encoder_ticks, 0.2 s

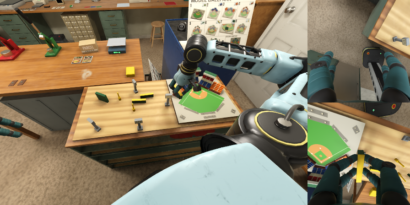R joints 81 92 -77 131 88 -88 -43, 370 -344 174, 11 -1 -99, 14 99 0, 8, tips 19 -8 130, 19 16 131, -19 14 131, -19 -10 130. L joints 71 58 -49 101 -96 116 -51, 466 306 248, 0 0 -100, 0 -100 0, 112, tips 19 66 131, 19 -66 131, -19 -66 131, -19 66 131. Torso joints 687. Base. Head -32 53. Camera 116 -40 580, 51 -32 -80, -53 -85 0
2968,3092,1170,3538,3048,1045,1562,8,19,-8,130,19,16,131,-19,14,131,-19,-10,130,2855,2705,1489,3199,959,3365,1462,112,19,66,131,19,-66,131,-19,-66,131,-19,66,131,687,0,0,2048,1683,2647

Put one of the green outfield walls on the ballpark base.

2949,3276,1108,3566,3058,1141,1154,0,19,8,122,19,-9,118,-19,-10,118,-19,12,118,2855,2704,1488,3198,957,3365,1461,112,19,66,131,19,-66,131,-19,-66,131,-19,66,131,687,0,0,2048,1684,2647
